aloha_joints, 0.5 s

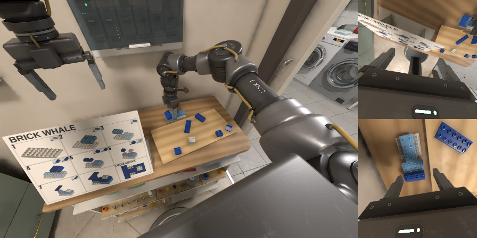R joints 96 17 -113 65 -72 14 47, 636 -214 76, 1 0 -100, -100 -4 -1, 77. L joints 156 0 -146 96 -27 61 -172, 498 102 402, 0 0 -100, 0 -100 0, 110. Torso joints 744. Head -24 48. Camera 123 -31 599, 61 -27 -74, -41 -91 0
[2.715, -0.008, -2.555, 1.671, -0.469, 1.057, -3.010, 1.00, 1.682, 0.288, -1.980, 1.137, -1.264, 0.249, 0.827, 0.70, 0.744, -0.419, 0.833]

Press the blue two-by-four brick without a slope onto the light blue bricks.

[2.714, -0.010, -2.556, 1.669, -0.469, 1.059, -3.011, 1.00, 1.749, 0.594, -2.043, 1.464, -1.213, 0.188, 0.625, 0.70, 0.744, -0.418, 0.834]
